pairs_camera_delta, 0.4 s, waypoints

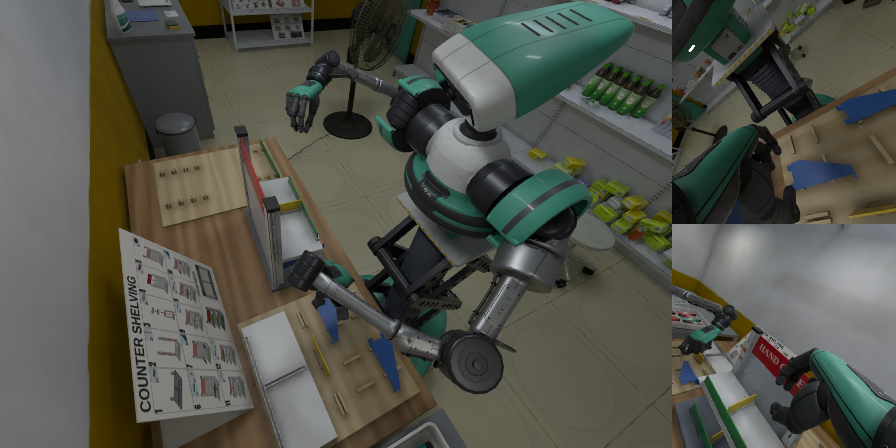R -95 -275 885, -19 94 29, -43 19 -88, 24, tips 15 27 124, 24 66 125, 6 66 125, -10 41 66, -21 39 60. L -12 188 793, -22 65 73, -75 37 -55, 30, tips 15 -16 110, 15 -78 111, 6 -44 74, -10 -40 66, -21 -39 59. Base. Camera 1582, 9 -66 -75

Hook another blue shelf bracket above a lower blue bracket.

R: position x=+0 y=+0 z=+0 grip=-1 index index_x=-1 index_y=-1 index_z=+0 middle middle_x=+0 middle_y=-1 middle_z=+0 ring ring_x=+0 ring_y=+0 ring_z=-1 little little_x=+0 little_y=+0 little_z=+0 | L: position x=-2 y=+43 z=+41 rotation rx=-3.1 ry=+20.7 rz=+12.5 grip=+4 thumb thumb_x=+0 thumb_y=+3 thumb_z=+0 index index_x=+0 index_y=-2 index_z=-1 middle middle_x=+0 middle_y=+0 middle_z=+0 ring ring_x=+0 ring_y=+0 ring_z=+1 little little_x=+0 little_y=+0 little_z=+0
